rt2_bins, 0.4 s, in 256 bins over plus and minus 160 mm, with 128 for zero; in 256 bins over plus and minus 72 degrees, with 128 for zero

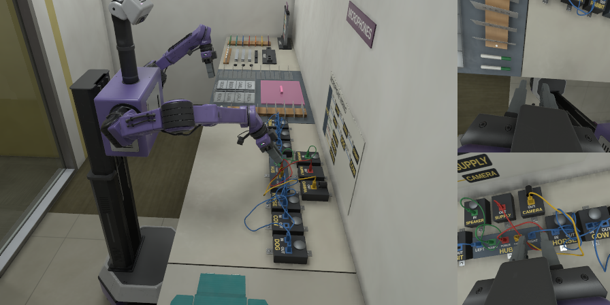R 624 -132 175, 57 -1 -82, -1 -100 0, 28. L 310 490 264, 20 -22 -96, -6 -98 21, 28. Base. Camera 505 -1312 951, -5 84 -54, 100 6 0

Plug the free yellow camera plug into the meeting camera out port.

0 126 128 129 128 128 128 180 128 128 128 128 128 128 180 128 128 128
